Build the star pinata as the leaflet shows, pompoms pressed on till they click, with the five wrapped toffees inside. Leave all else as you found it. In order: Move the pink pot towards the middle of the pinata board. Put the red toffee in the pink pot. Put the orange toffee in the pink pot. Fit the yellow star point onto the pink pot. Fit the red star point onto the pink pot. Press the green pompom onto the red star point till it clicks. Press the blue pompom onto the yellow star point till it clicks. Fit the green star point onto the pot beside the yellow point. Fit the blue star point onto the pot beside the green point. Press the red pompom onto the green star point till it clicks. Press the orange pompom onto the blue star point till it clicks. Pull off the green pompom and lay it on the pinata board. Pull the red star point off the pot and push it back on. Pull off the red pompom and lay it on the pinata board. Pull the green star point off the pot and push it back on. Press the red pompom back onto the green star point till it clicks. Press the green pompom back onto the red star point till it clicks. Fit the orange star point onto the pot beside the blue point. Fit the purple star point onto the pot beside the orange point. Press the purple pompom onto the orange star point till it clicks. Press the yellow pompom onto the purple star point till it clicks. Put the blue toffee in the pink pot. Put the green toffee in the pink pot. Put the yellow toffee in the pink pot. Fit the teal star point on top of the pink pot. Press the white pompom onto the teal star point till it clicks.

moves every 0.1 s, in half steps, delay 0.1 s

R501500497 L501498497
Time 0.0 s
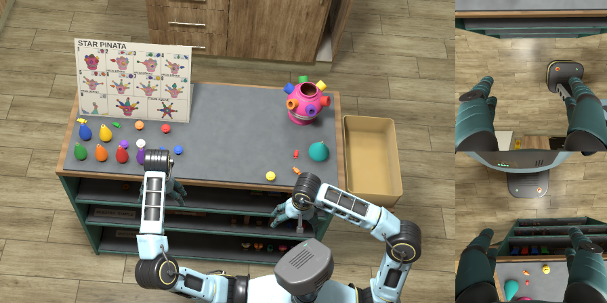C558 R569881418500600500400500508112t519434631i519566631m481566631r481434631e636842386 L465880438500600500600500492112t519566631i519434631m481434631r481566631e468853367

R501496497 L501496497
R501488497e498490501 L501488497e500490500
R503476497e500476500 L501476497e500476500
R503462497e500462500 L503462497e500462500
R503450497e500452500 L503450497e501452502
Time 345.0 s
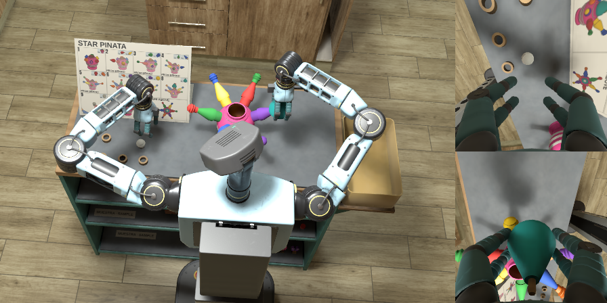C558 R561868518501600500501500400060t519463631i519539631m481539631r481462631e616819469 L447893512503600499525500597042t519529632i519471631m481472631r481528631e399842450

R373480531 L490544495
R381490529e383496534 L499524496
R390498525
R416512520 L503502497
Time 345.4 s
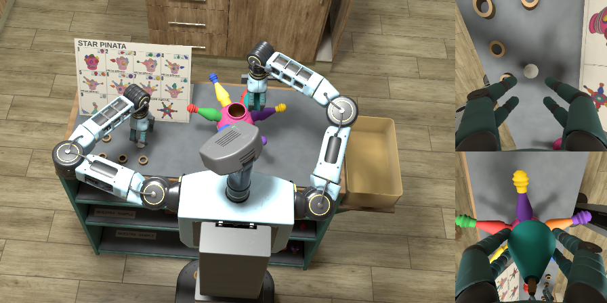C558 R537864525501600499502499400060t519463631i519539631m481539631r481462631e596817477 L442904511500600500524500597042t519529632i519471631m481472631r481528631e398845448

R440526516
R469532509
R489532504
hold
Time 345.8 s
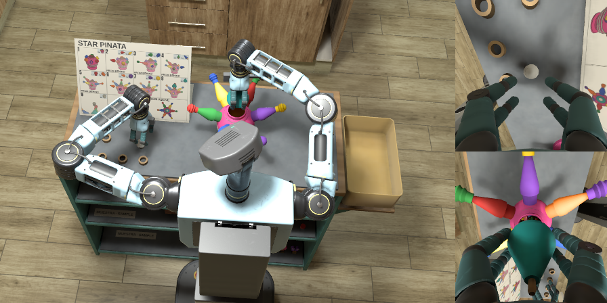C558 R524867528501600500502500400060t519463631i519539631m481539631r481462631e584819480 L442905511500600500524500597042t519529632i519471631m481472631r481528631e398845448

R503510497
hold
hold
hold
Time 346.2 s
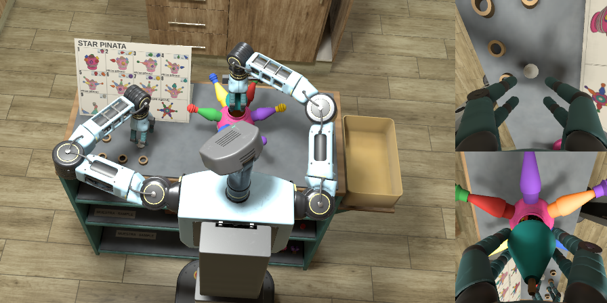C558 R524870528500600500502500400060t519463631i519539631m481539631r481462631e584820480 L442905511500600500524500597042t519529632i519471631m481472631r481528631e398845448

hold
hold
R504498499t499511499i501482498m501480497r501519497 L503498497
R506500498 L506498498
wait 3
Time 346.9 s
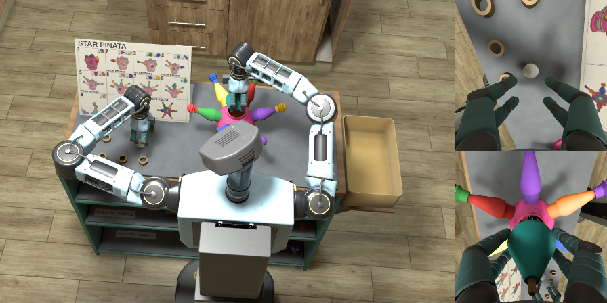C558 R524870528500600500502500400060t519463631i519539631m481539631r481462631e585820480 L442905511500600500524500597042t519529632i519471631m481472631r481528631e398845449

R503498497
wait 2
R503504497501502502500
R505512496
R506524498499500503500
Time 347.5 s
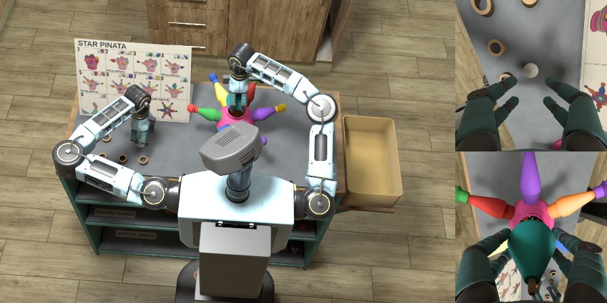C558 R524871528500600500501500400060t519463631i519539631m481539631r481462631e585820480 L442905511500600500524500597042t519529632i519471631m481472631r481528631e398845449

R507534495499500504500
R505536496
R503534497
R503524497
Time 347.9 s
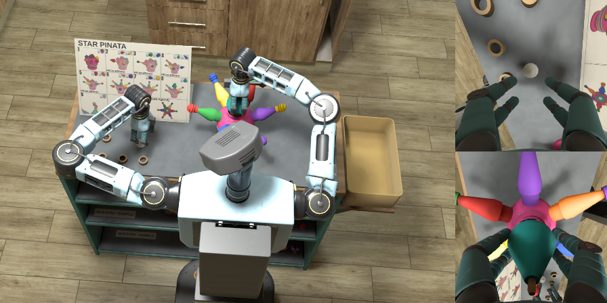C558 R525876528498600500501500400060t519463631i519539631m481539631r481462631e587821481 L442905511500600500524500597042t519529632i519471631m481472631r481528631e398845449

R501516497
R501512497
R503510497
R503510497
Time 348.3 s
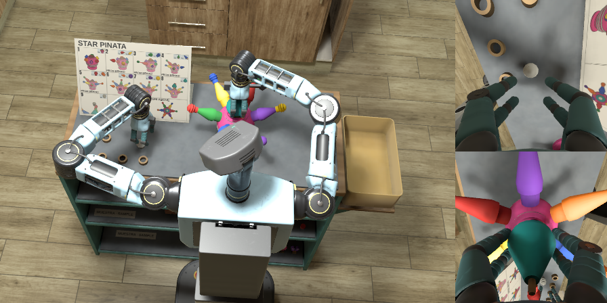C558 R525879528498600500501500400060t519463631i519539631m481539631r481462631e588823482 L442905511500600500524500597042t519529632i519471631m481472631r481528631e398845449

R503508497
R501506497
hold
hold
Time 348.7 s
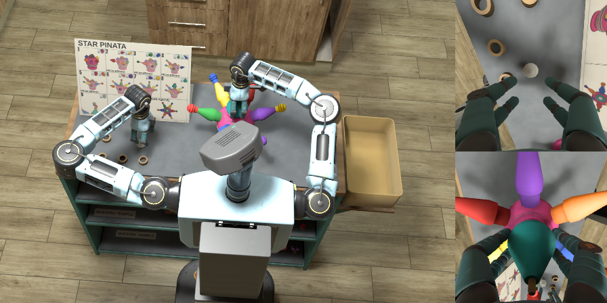C558 R525881528498600500501500400060t519463631i519539631m481539631r481462631e588823482 L442905511500600500524500597042t519529632i519471631m481472631r481528631e398845449

hold
R504502499
R504506499
R503510497
R501508497
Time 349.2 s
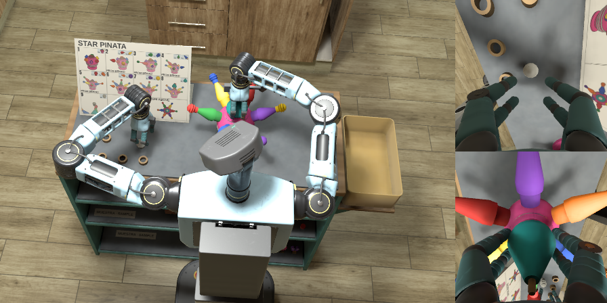C558 R525881528498600500501500400060t519463631i519539631m481539631r481462631e588824482 L442905511500600500524500597042t519529632i519471631m481472631r481528631e398845449

R501506497
hold
R503502497
hold
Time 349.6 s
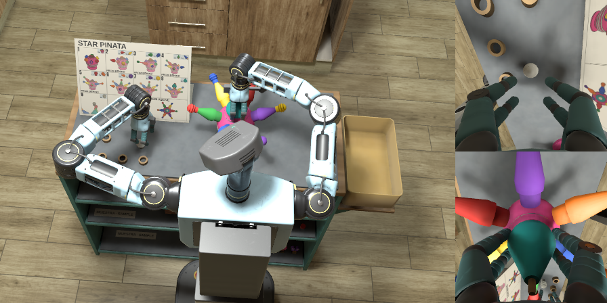C558 R525883528498600500501500400060t519463631i519539631m481539631r481462631e588824482 L442905511500600500524500597042t519529632i519471631m481472631r481528631e398845449

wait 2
L501506497
L501516497501498502500
L501532496
L501544497
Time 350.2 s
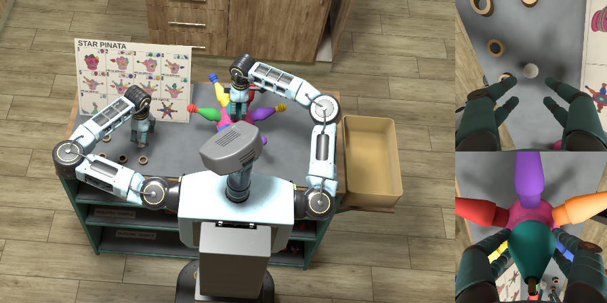C558 R525883528498600500501500400060t519463631i519539631m481539631r481462631e588824482 L442906511500600500524500597042t519529632i519471631m481472631r481528631e398845449

L501546497
L501542497
L501530497
L503520497
